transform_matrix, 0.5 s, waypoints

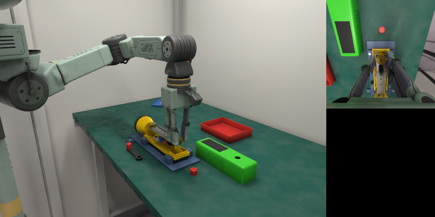R 486 -363 82, 0 -1 -100, -95 31 0, 27. Base. Camera -29 -739 376, 73 61 -31, 64 -77 -2
matrix: -0.307 -0.952 -0.001 0.486 -0.952 0.307 -0.006 -0.363 0.006 -0.001 -1.000 0.082; gripper: 0.027
base: 0.000 0.000 0.000

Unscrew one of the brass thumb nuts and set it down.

matrix: -0.305 -0.952 0.002 0.484 -0.952 0.305 -0.007 -0.375 0.006 -0.004 -1.000 0.082
